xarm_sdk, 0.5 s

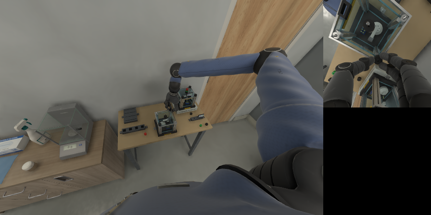R 702 -252 163, 5 2 -100, 88 46 6, 11, tips 0 -18 176, 15 16 178, -15 16 177. Base. Head -14 48. Camera 133 -27 861, 65 -16 -75, -25 -97 0
arm.set_servo_cartesian([701.6, -251.5, 163.1, 176.7, 0.2, 117.6])
arm.set_gripper_position(64)
arm.move_thumb(0.0, -18.1, 175.7)
arm.move_index(15.2, 16.1, 177.7)
arm.move_middle(-15.2, 15.5, 177.1)
base.move(0.0, 0.0, 0.0)
head.move(-14.3, 48.0)

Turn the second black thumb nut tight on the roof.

arm.set_servo_cartesian([702.1, -249.6, 163.5, 176.5, 0.1, 92.5])
arm.set_gripper_position(0)
arm.move_thumb(0.0, 2.9, 165.7)
arm.move_index(15.2, -2.1, 170.0)
arm.move_middle(-15.2, 0.4, 170.8)
